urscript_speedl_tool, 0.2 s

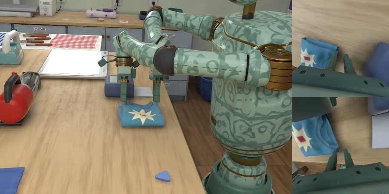R 71 519 1191, 2 95 -30, -10 30 95, 22. L -55 517 1176, 3 95 -30, -10 30 95, 22. Base. Camera 1433, 2 40 92, 100 -6 0

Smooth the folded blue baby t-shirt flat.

speedl(in_tool([0.000, 0.039, -0.020, -0.38, 0.00, 0.00]), a=5) # right
rq_move(204) # right
speedl(in_tool([0.000, 0.036, -0.015, -0.40, 0.01, 0.00]), a=5) # left
rq_move(205) # left
set_base([0.000, 0.000, 0.00])
